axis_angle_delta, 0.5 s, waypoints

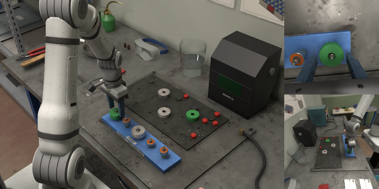R 428 200 971, 1 0 -100, 12 99 0, 57. Base. Camera -208 -612 1823, 55 57 -61, 69 -72 -5

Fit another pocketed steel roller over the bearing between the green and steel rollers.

position: 9.8 -1.7 2.5; rotation: -0.67 0.64 -0.38 0.1; gripper: 5.8
